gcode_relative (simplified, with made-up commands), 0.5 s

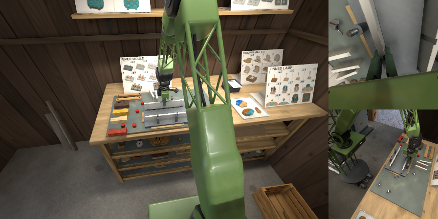R 752 68 912, 0 0 -100, -100 1 0, 11. Base. Camera 22 182 1534, 73 -11 -67, -15 -99 0

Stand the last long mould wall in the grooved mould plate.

G91 G1 X0.7 Y0.1 Z-14.8 A0.1 B0.0 C0.3 S0.0
